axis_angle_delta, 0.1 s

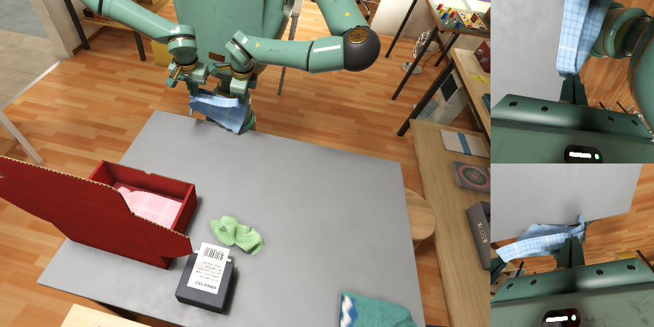R 262 -33 204, -24 -4 -97, 13 -99 1, 2. L 227 129 204, -23 -3 -97, -97 -11 23, 2. Base. Camera 920 361 784, -59 -17 -79, -35 93 6

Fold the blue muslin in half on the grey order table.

right position: 1.1 0.1 -1.4; rotation: 0.06 -1.00 0.00 1.8; gripper: 0.0
left position: 1.2 0.1 -1.4; rotation: 0.06 -1.00 0.00 1.8; gripper: 0.0
base: 0.0 0.0 0.0
